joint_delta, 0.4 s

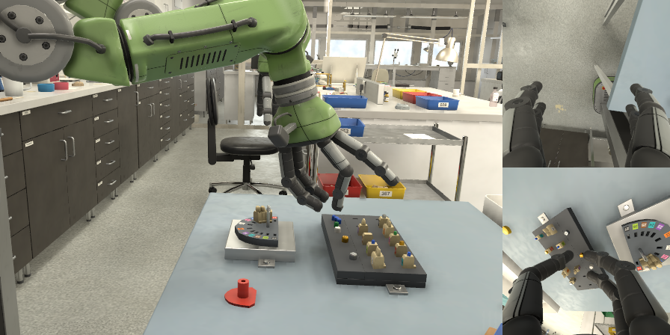R joints -18 -30 59 72 144 101 20, 477 -94 92, 30 1 -95, -79 56 -25, 14, tips 18 -26 147, 18 4 144, -18 8 146, -18 -99 132. L joints 20 -19 68 61 55 -141 125, 453 333 157, 0 0 -100, 0 -100 0, 126, tips 18 74 147, 18 -74 147, -18 -74 147, -18 74 147. Torso joints 848. Base. Camera 306 -755 298, 9 97 -24, 100 -9 2

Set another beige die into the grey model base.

R636575499412603507189499t500500500i500500500m500500500r500500500 B500500500
